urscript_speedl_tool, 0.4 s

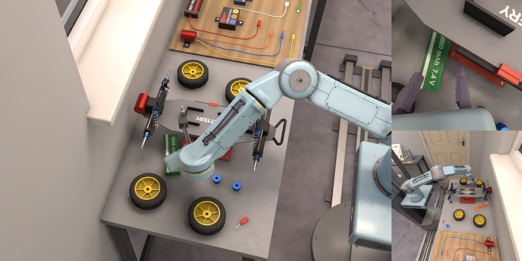R -43 1222 752, -15 73 67, 88 -21 43, 59. Base. Camera 1301, -1 83 55, 100 2 0

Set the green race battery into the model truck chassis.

speedl(in_tool([0.025, -0.037, -0.002, -0.09, -0.61, 0.89]), a=5)
rq_move(46)
set_base([0.000, 0.000, 0.000])
